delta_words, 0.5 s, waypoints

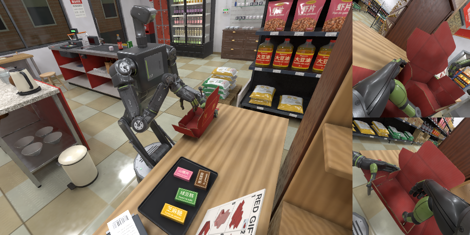R 41 530 885, 0 100 6, 99 1 -14, 52, tips 15 13 124, 21 80 125, 4 81 126, -12 81 122, -28 83 109. L 147 633 977, -50 15 -85, -85 9 52, 96, tips 15 36 107, 21 -127 108, 4 -129 110, -13 -129 106, -30 -123 85. Base. Camera 1477, -4 56 83, 100 7 0

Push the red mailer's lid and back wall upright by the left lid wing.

R right 1 up 7 near 2 tipnear 1 ccw 2 tipright 1 open 1t500500500i500500500m500500500r500500500l500500500 L left 1 down 5 tipnear 1 tipleft 2t500495504i500501502m500503501r500506504l501502503 B500500500
